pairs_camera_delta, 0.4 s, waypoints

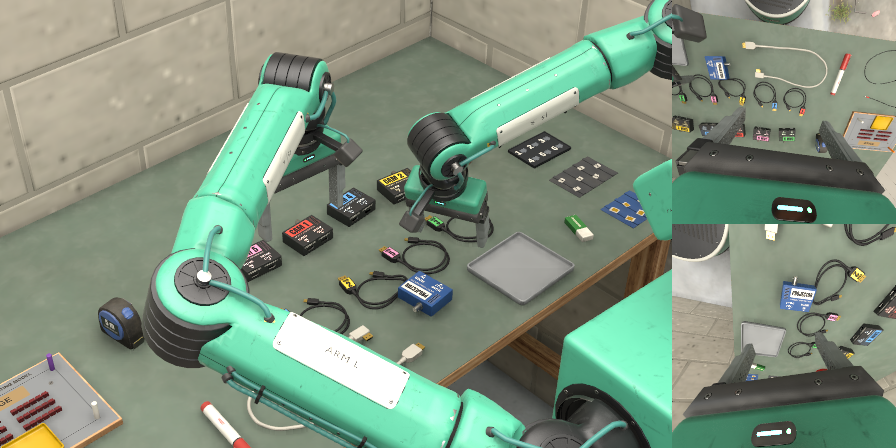R 174 10 1676, 16 56 82, -91 -23 33, 89. L -48 -14 1516, 2 78 62, -79 39 -47, 110. Camera 1209, -2 -78 -62

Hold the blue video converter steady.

R: position x=-45 y=+50 z=+49 rotation rx=+5.9 ry=+16.5 rz=+9.9 | L: position x=+0 y=+0 z=+0 rotation rx=+0.0 ry=+0.0 rz=+0.0
